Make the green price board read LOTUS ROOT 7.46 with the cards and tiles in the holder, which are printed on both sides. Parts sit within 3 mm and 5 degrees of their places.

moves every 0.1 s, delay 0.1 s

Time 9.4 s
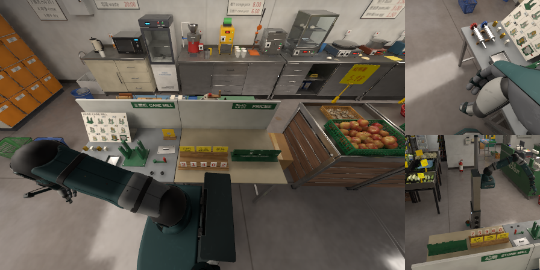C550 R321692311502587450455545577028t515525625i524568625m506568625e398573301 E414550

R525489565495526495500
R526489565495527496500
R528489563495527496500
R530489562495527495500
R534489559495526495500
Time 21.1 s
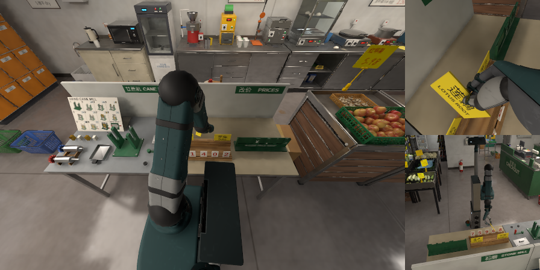C550 R498666413454565561587546516000t516540624i524554625m507553625e483545329 E414550

B487500502
B476500502
B467500503
B458500504
Rm498489494 B451500505
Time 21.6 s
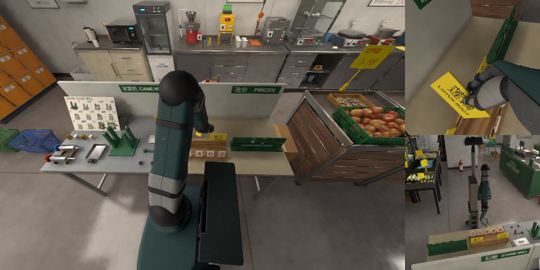C550 R498666413455565561587546516000t516540624i524554625m507553625e481545329 E414550

B443500505
B438499506
B434499506
B432500504
B430500503
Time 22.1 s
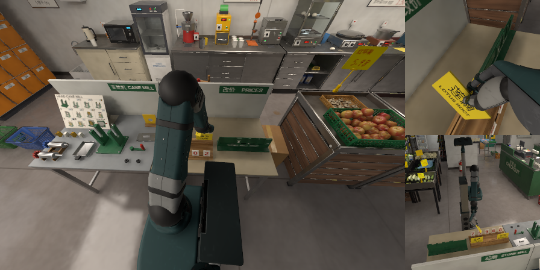C550 R498666413455565561587546516000t515540624i523554625m505553625e480545330 E414550

B431500506
B432499506
B436499505
B441500504
B448500502
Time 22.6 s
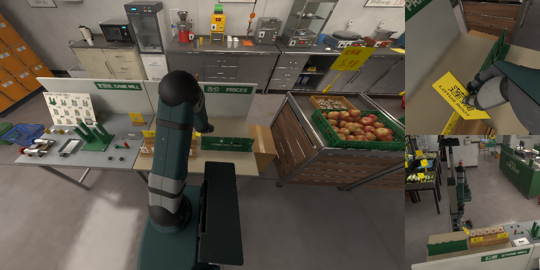C550 R498666413454565561587546516000t515540624i523554625m505553625e480545330 E414550

B455500503
Rt501518493m501490495 B464500503
B473500503
B483500502
hold
